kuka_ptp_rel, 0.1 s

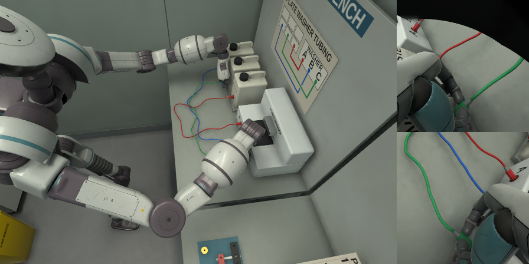R joints 83 17 -65 73 65 -82 -59, 808 14 899, 28 -35 -89, -18 90 -41, 0, tips 28 43 134, 27 71 135, 9 56 79. L joints 54 45 -11 77 68 -94 -88, 732 531 902, 20 27 -94, -9 96 25, 0, tips 27 -43 134, 27 -71 135, 9 -56 79. Torso joints 502. Base. Camera 589 -513 1894, -1 56 -83, 100 1 -1

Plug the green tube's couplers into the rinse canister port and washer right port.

R: PTP_REL {A1 -0.13, A2 0.34, A3 -0.22, A4 1.13, A5 -0.66, A6 0.08, A7 0.68}
R: GRIP(0.0)
R: SET_thumb({thumb_x -1.0, thumb_y -3.0, thumb_z 1.0})
R: SET_index({index_x -0.8, index_y 2.5, index_z 1.5})
L: PTP_REL {A1 -0.58, A2 0.29, A3 0.33, A4 0.78, A5 0.05, A6 0.27, A7 0.14}
L: GRIP(0.0)
L: SET_thumb({thumb_x -0.1, thumb_y 2.8, thumb_z 1.6})
L: SET_index({index_x -0.5, index_y -2.2, index_z 1.5})
